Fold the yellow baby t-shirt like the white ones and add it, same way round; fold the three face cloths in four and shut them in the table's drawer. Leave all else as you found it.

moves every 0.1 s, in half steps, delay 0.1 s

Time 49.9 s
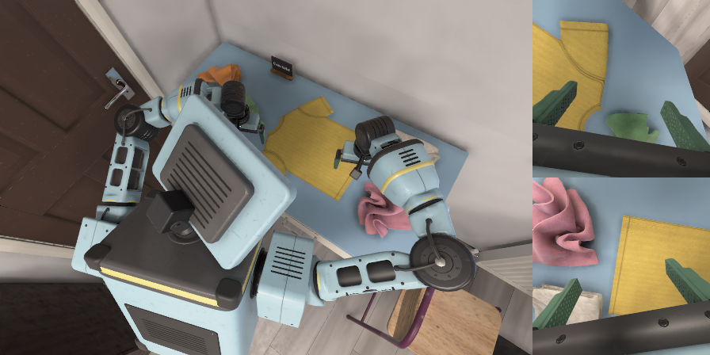C567 R553693334500600500403500524110e569633259 L464695370499600499403499525110e389651362

hold
B502498495
B508492482
B516483466
B523475451
B527470439
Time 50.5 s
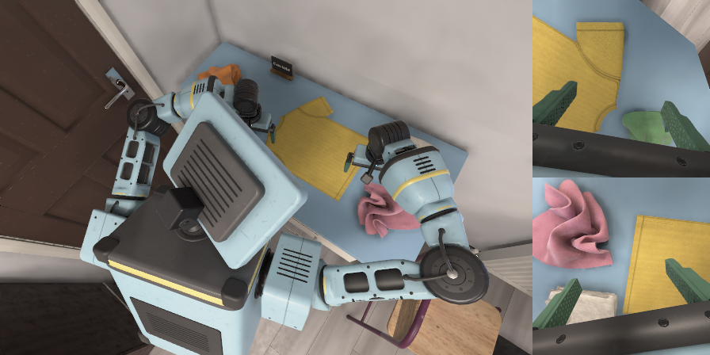C567 R564693328500600500405500531110e574633254 L478695371500600499405500531110e399651367

B529467433
B530467432
B528469436
B524473445
B518480458
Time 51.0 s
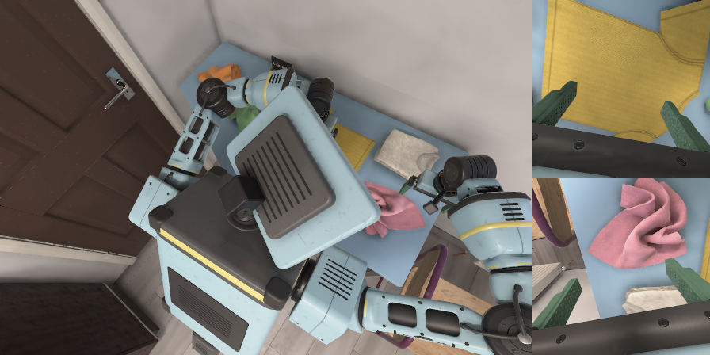C567 R601694304500600500415500553110e592633229 L528695365499600499415499553110e449651380

B511488475
hold
hold
hold
hold
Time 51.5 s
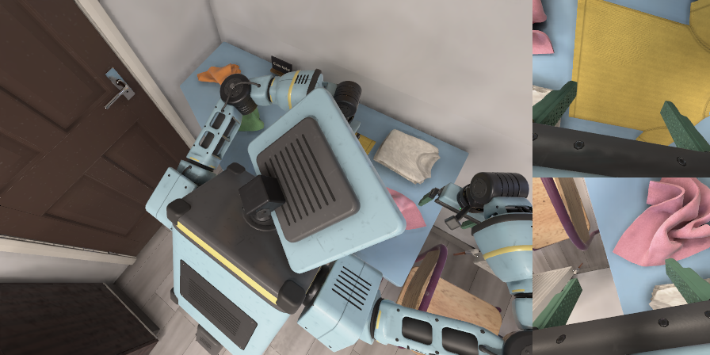C567 R609693296500600500419500558110e597633220 L539695362499600500419499558110e467651382

hold
hold
hold
hold
hold
R502498498
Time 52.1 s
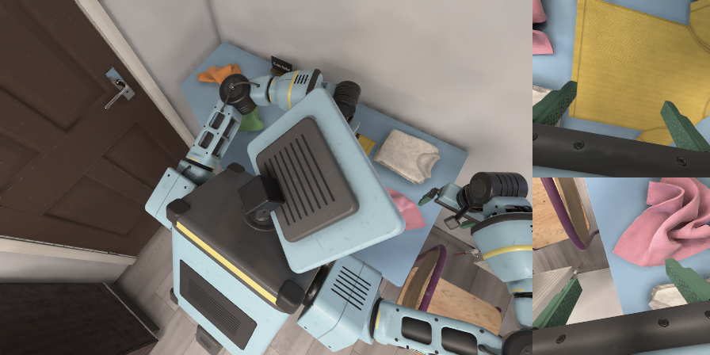C567 R609693296500600500419500558110e597633220 L539695362499600500419500558110e466651382

R504496496502502500500
R507494493504504500500
R509494491504504500500
R511492489504506500500e495500484
R513490487506508499500e492500481
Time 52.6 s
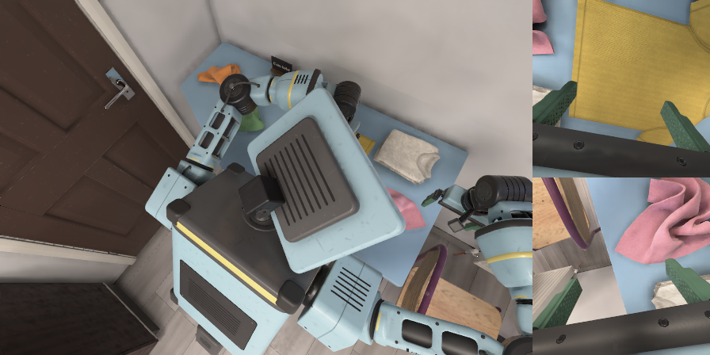C567 R610692294500600502420499560110e597634217 L539695362499600500419500558110e466651382

R513488487508508499500e494506474
R515488485508508499500e496510472
R517488482510510499500e495512470
R518488480510512501500e495516466
R516488480512510501500e495520466
